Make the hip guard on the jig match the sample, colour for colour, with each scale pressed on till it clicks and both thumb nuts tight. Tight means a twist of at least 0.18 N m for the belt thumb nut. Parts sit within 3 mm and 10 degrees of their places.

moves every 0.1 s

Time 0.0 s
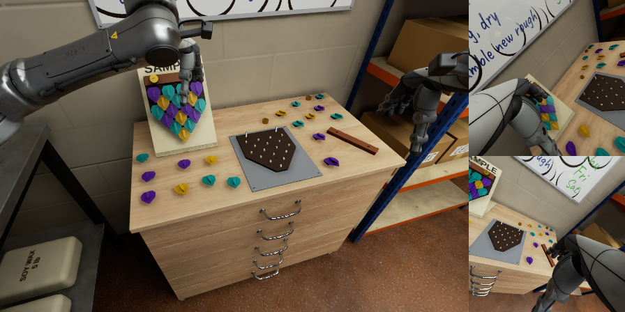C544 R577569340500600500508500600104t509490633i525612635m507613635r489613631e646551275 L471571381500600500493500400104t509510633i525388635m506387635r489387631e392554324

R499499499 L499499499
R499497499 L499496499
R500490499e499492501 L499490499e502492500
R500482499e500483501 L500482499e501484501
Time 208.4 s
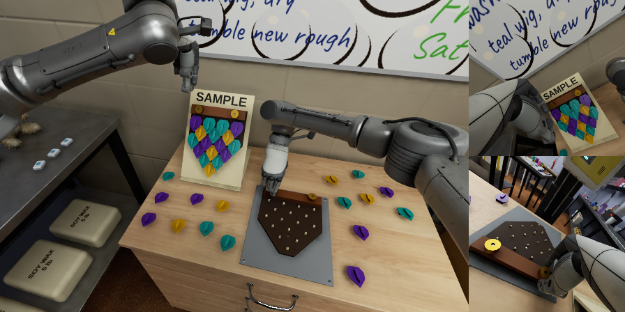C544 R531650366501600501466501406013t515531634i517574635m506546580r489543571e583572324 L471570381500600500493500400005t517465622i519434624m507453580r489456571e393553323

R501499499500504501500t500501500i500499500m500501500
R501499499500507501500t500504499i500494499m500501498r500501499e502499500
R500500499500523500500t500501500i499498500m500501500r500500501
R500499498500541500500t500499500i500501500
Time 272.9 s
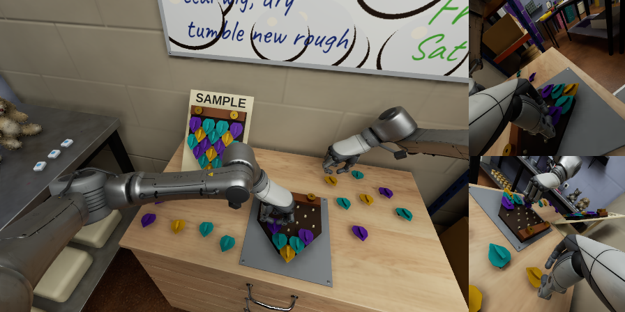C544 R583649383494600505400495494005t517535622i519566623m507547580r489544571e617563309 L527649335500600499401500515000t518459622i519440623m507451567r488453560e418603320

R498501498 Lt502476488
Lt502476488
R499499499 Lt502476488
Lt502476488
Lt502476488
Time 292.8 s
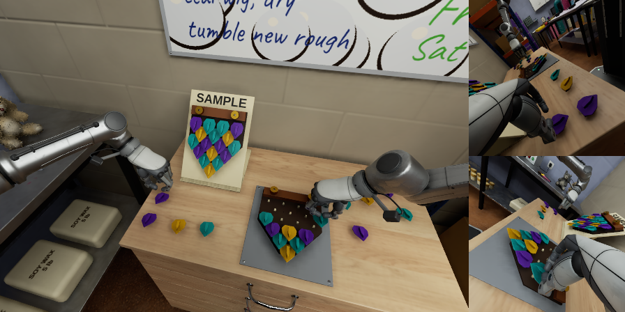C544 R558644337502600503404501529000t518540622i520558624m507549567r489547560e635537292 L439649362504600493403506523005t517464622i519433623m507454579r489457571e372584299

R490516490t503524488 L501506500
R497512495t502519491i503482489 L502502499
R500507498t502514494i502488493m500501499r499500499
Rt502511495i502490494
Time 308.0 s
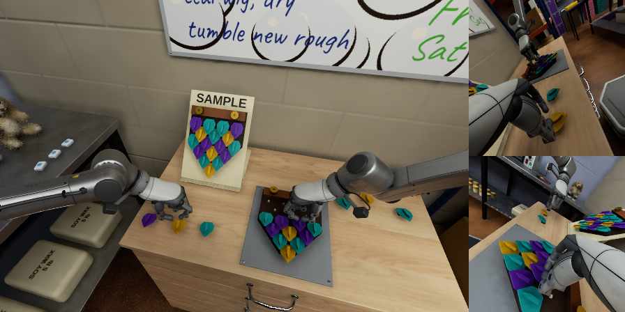C544 R545650338498600492404500529000t518542622i520560623m507548568r489547560e626544302 L457650337506600496401505486005t517464622i519434624m507453581r489457571e362583285

Rt503523489
Rt503523489 L501499499
Rt503523489
Rt503523489
R500500499499500500500t503523489 L501501499
R500503501497501503500t503523489 L501506499500501500500
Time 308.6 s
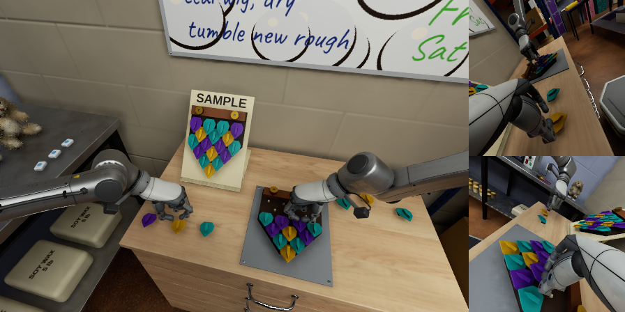C544 R546650338498600491404501529000t518542622i520560623m507548568r489547560e626544302 L457650337506600496401505486005t517464622i519434624m507453581r489457571e362584285

R501505502497501504500t504523489i504479487 L501511499500503500500
R502505501498501503500t504523489 L502513499
R501504499t503523489 L502511500500501501500
R500503499t504523488 L501507499
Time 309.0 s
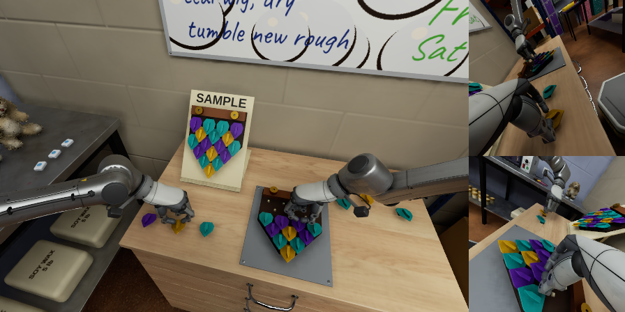C544 R546652338494599488405498530000t518542622i519560623m507548568r489547560e628549301 L457656337505600495401505489005t517464622i519434624m507453581r489457571e363587286

R499503499t504523488 L500504499
Rt504523488
Rt504523489
Rt504523488 Lt500501500
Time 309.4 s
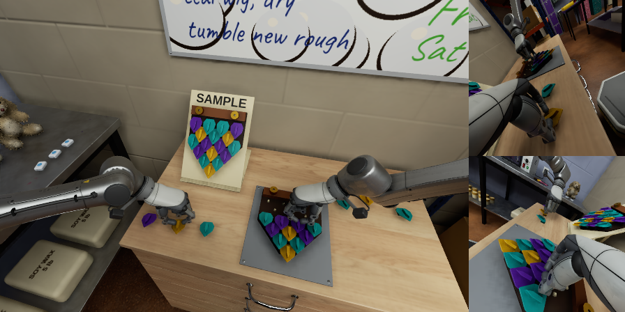C544 R545653338494599488405498530000t518541622i519560623m507548568r489547560e628550301 L457657337505600495401504489005t517464622i519434624m507453581r489457571e364588286

Rt504523488
Rt504523488
R500500499t504523488
R500502500t504523488
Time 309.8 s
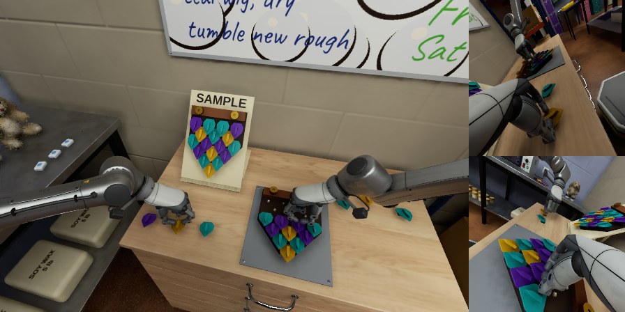C544 R545653338494599488405498530000t518541622i519560623m507548568r489547560e628550301 L457657337505600495401504489005t517465622i519434624m507453581r489457571e364588286

R500504500t503523488
R501505500t503523489
R501507500t503523489
R501509501t503523489
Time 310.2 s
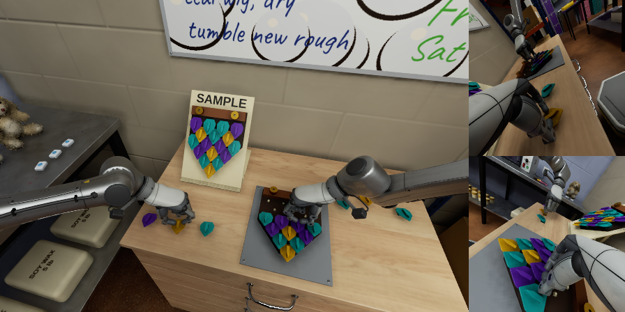C544 R545654339494599488405497530000t518541621i519560623m507548568r489547560e628551302 L457657338505600495401504489005t517465622i519434624m507453581r489457571e364588286

R501510501t503523489i505478486
Rt503524490
Rt503524490
Rt502524490i504479488
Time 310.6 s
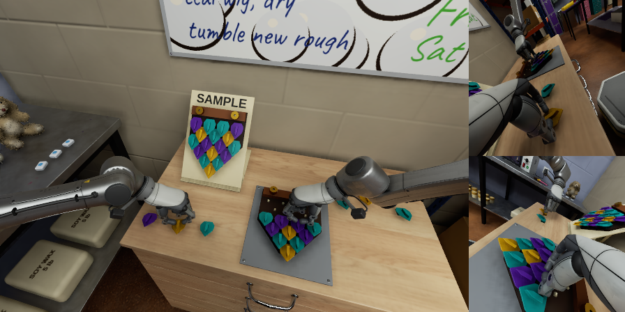C544 R545654339493599488405497530000t518540621i519559622m507548568r489547560e628551302 L457657338505600495401504489005t517465622i519434624m507453581r489457571e364588287

R502508500t502522491i504481489 Li500501500
R502506500t501510497i502491496 Lt500496500i500504500
R502504500t500499500i499500500 Li501505500
R502501500 Lt501495500i501505500
